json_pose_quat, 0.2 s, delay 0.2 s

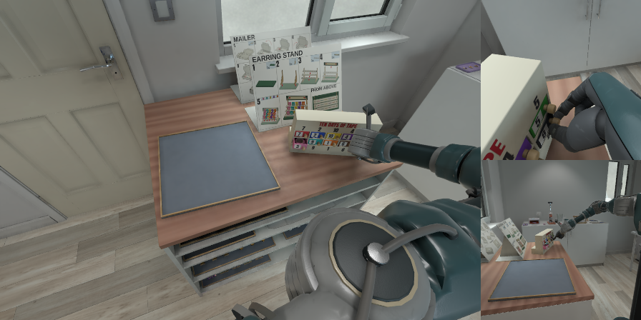R 104 -773 887, 36 -53 -77, -83 -57 0, 0, tips 15 35 124, 16 55 125, 6 45 63, -10 42 56, -22 42 51. Base. Head -50 48. Camera 100 -69 1423, 43 -51 -74, -77 -64 0
{"arm": {"position": [0.104, -0.773, 0.887], "rotation": [0.159, 0.831, -0.438, 0.303], "gripper": 0.000, "thumb": [0.015, 0.035, 0.124], "index": [0.016, 0.055, 0.125], "middle": [0.006, 0.045, 0.063], "ring": [-0.010, 0.042, 0.056], "little": [-0.022, 0.042, 0.051]}, "base": [0.000, 0.000, 0.000], "head": [-0.872, 0.833]}

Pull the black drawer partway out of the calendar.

{"arm": {"position": [0.099, -0.765, 0.887], "thumb": [0.018, 0.063, 0.112], "index": [0.022, 0.028, 0.112], "little": [-0.022, 0.042, 0.050]}}
